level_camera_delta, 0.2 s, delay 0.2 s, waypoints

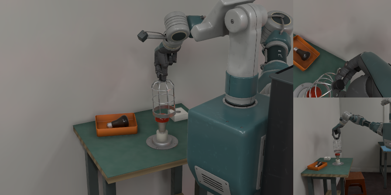R 46 606 1516, 0 100 0, -24 0 97, 14, tips 15 30 125, 24 60 126, 6 59 125, -10 42 56, -22 41 51. Camera 862, 0 41 91, 100 1 0

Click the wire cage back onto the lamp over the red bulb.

R497509501500500500487t502515496i498491497m500495498r500502499l501499502
